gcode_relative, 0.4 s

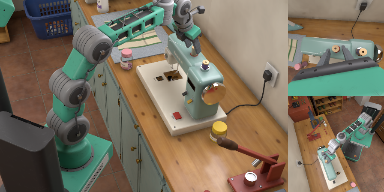R 611 -263 316, 39 -18 -90, -43 -90 0, 46. Camera -733 -633 1302, 68 29 -68, 42 -91 2

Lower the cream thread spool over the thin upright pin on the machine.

G91 G1 X-47.3 Y22.6 Z50.9 A-0.2 B0.4 C0.0 S65.7
